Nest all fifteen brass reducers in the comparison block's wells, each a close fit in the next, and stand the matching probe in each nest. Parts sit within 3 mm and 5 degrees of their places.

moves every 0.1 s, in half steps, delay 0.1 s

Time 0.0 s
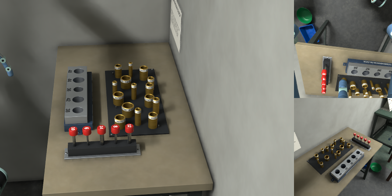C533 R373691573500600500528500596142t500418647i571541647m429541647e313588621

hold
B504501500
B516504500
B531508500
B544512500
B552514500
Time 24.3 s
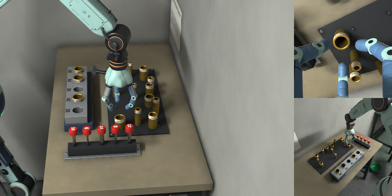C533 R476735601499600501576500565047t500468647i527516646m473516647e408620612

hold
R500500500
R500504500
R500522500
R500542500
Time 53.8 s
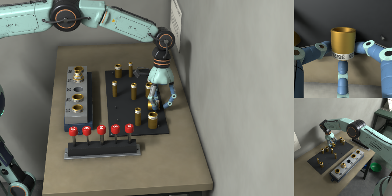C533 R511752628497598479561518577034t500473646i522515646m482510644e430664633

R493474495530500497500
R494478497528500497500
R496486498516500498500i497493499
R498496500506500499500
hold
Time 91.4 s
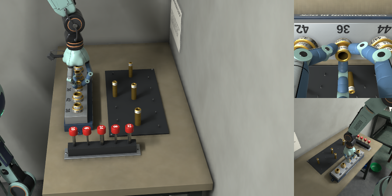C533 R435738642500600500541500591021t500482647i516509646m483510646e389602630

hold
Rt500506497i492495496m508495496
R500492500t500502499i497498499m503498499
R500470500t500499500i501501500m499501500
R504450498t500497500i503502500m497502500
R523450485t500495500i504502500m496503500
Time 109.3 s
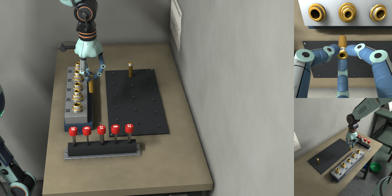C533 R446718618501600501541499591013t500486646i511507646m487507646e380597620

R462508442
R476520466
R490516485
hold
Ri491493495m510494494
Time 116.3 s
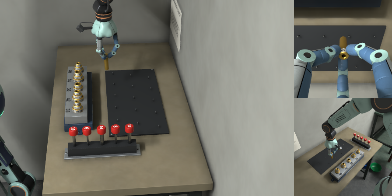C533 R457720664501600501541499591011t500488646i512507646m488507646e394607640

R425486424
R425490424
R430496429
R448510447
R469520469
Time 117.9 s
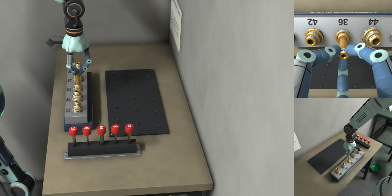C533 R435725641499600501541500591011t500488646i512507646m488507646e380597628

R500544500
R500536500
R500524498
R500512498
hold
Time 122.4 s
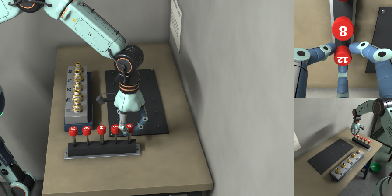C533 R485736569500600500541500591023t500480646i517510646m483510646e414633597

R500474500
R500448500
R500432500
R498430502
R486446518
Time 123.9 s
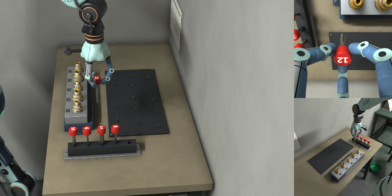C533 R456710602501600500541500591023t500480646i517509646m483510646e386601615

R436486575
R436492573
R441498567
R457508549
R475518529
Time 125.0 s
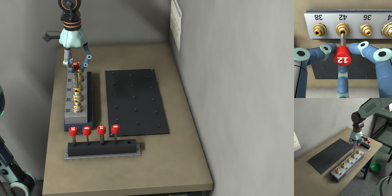C533 R436711624500600500541500591023t500480646i517509646m483510646e370593623

R500520500
R500516500
R500520500
R500530500
R500538500m509494495
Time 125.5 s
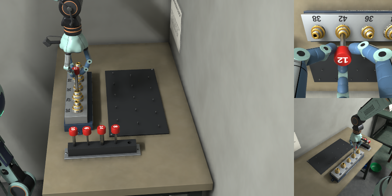C533 R436716624500600500541500591023t500480646i517509646m483510646e373594623

R500542500
R500544500
R500542500
R500532500
R500522500
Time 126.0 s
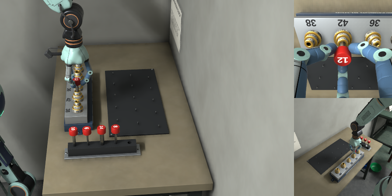C533 R437727624500600500541500591023t500480646i517509646m483509646e382598623

R500510502
R500504502
R500500500
hold
Rt500506498i493496497m507496497
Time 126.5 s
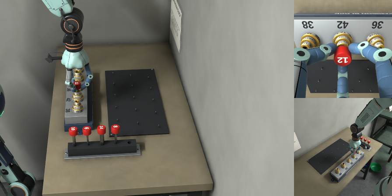C533 R437730624500600500541500591023t500480646i517509646m483509646e384599623

Rt500502499i498498499m502499499
R500492500t500499500i501501500m499500500
R500470500t500497500i503502500m497501500
R500446500t500496500i503502500m497502500
R502434498
R507434491t500498500i503502500m498502500
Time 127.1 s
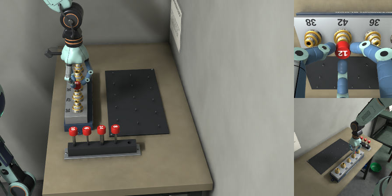C533 R437724624500600500541500591029t500477646i519511646m480511646e379596623

R523452467t500498500
R540474441i502501500m498501500
R550494424
R555504418
R557510415
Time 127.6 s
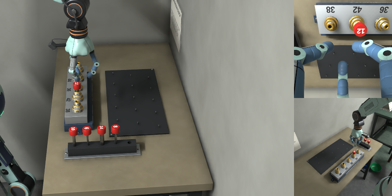C533 R444713613500600501541499591036t500474646i522513646m478513646e377596620

R557514417
R555518416
R555520418
R555522418
R555526418
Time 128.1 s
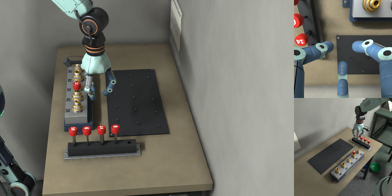C533 R459717590499600501541499591036t500474646i523513646m477513646e391605610

R553530418
R550532424
R538536444
R523536467
R511522487
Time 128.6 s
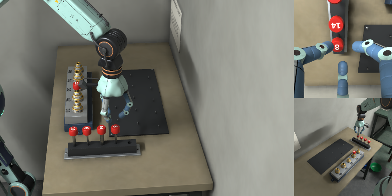C533 R473725569499600501541500591036t500474646i523513646m477513646e404620599

hold
hold
hold
hold
R500518500
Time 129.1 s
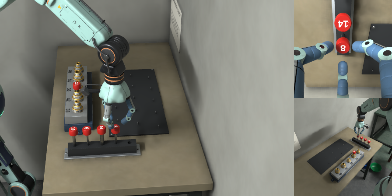C533 R474728568500600500541500591036t500474646i523513646m477513646e405622598

R500532500
R500536500
R500530500t500504500i496498500m503499500
R500522500
R500512500i496498500
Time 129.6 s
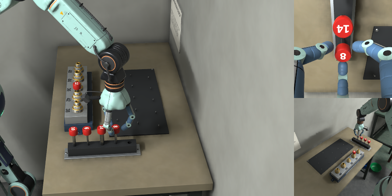C533 R474735568500600500541500591035t500475646i522513646m478513646e408625597

Rt500504500i496498500m503498500
Ri496498500
Rt500504500i496498500m503498500
Rt500501500i498499499m501500500
Rt500503498i495497497m505497498
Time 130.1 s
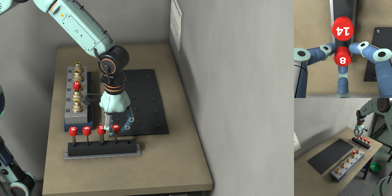C533 R474736568500600500541500591025t500480647i517510647m481511646e408626597

Rt500506497i491494495m509495496
R500496500t500508497i490494495m511494495
R500472500m510494495
R500444500t500507497
R500420500
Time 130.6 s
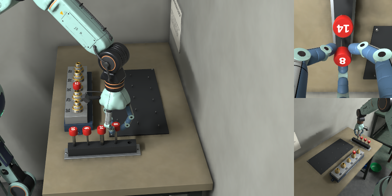C533 R474732568500600500541500591023t500481646i516509646m482510646e407624597

R498408504
R486410516
R471420533500500500500
R453442551
R439460565
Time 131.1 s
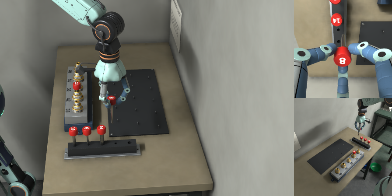C533 R470710573501600500541500591023t500481646i516509646m482510646e398613602

R434478574
R432488576
R430496576
R432500576
R432506574
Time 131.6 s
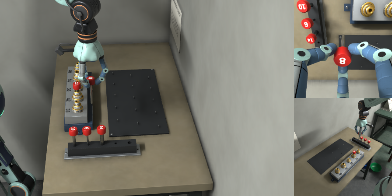C533 R451705593501600499541500591023t500481646i516509646m482510646e381598613

R437512569
R455520551
R473526529
R487520511
hold
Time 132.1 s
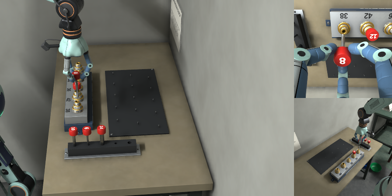C533 R439710607501600500541500591023t500481646i516509646m482510646e371593619

hold
hold
R500510500
R498520500498500500500
R498520500
R500516502
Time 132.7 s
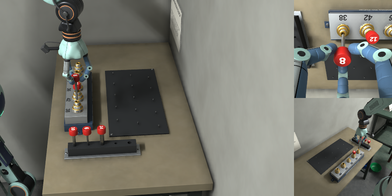C533 R438713607500600499541500591023t500481646i516509646m482510646e373594618

R500522502
R500530500500500498500
R500538500
R500542500
R500544500
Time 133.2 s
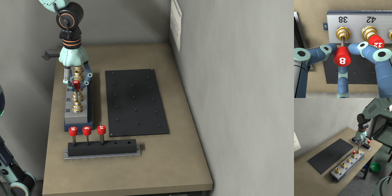C533 R438720607501600499541501591023t500481646i516509646m482510646e378596618

R500542500
R500534500
R500522500
R498510500
hold
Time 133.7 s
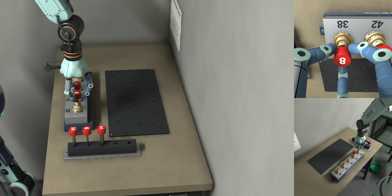C533 R438730607501600499541501591023t500481646i516509646m482510646e384600616

hold
hold
Rt500504498i495497498m505497498
R502492500t500501500i499500500m501500500
R502468500t500498500i502501500m498501500
R500444500t500496500i503502500m497502500
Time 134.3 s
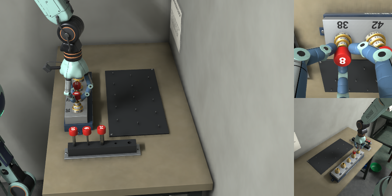C533 R438729607501600499541501591025t500480646i517510646m481511646e382599617

R502432496t500496500i503502500m497502500
R507432489i504502500m498501500
R522454463t500498500
R539480437500500502500t500498500i503501500m499500500
R551502418i502501500
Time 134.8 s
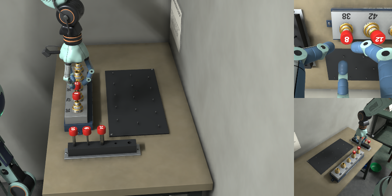C533 R440714603501600499541500591033t500476646i521512646m478513646e375595617

R555516414
R553526412500500500500m499501500
R553530414
R551536416
R550540420
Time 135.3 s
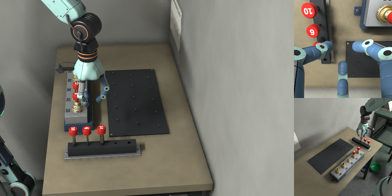C533 R455718580500600500541500591036t500474646i523513646m477513646e389605607

R536544440500500500500
R522542463
R510526485
hold
hold
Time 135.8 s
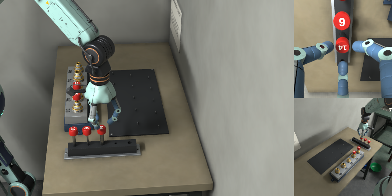C533 R463728567499600501541500591037t500474646i523513646m477513646e399616598

hold
R500518500
R500534500
R500536500
R498530500t500504500i496498500m504498500
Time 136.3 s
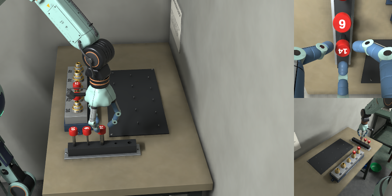C533 R463732566500600500541500591037t500474646i523513646m477513646e401617597

R498522500
R500510500t500504500i496498500
Rt500504500i496498500m504498500
R500502500t500504500i496498500m503498500
Rt500504500i496498500m504498500
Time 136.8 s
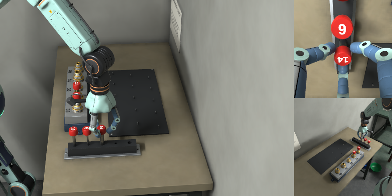C533 R463736567500600500541500591027t500479646i519511646m481511646e402619596

R500500500t500501499i498499499m502499499
Rt500504498i494496497m506496497
Rt500507496i490494494m510494494
R500496500t500508497i489494495m510494495
R500472500
R500444500
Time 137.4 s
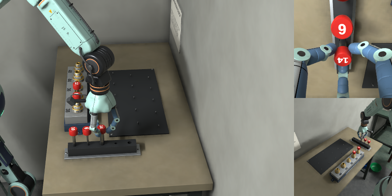C533 R463736567500600500541500591023t500481646i517509646m483510646e402619596

R500420500i490495495
R498410504
R494416521
R487428544500500500500
R479446569
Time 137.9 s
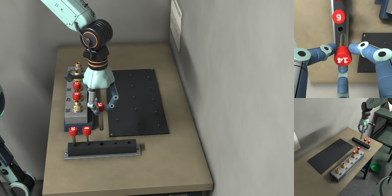C533 R461712571500600500541500591023t500481646i516509646m483510646e392608603

R473460585
R470470594
R468478596
R468482596
R468486598
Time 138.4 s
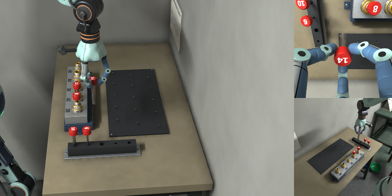C533 R454705594501600499541500591023t500481646i516509646m483510646e383599613

R468490598
R468492596
R470494596
R468494598
R468496598
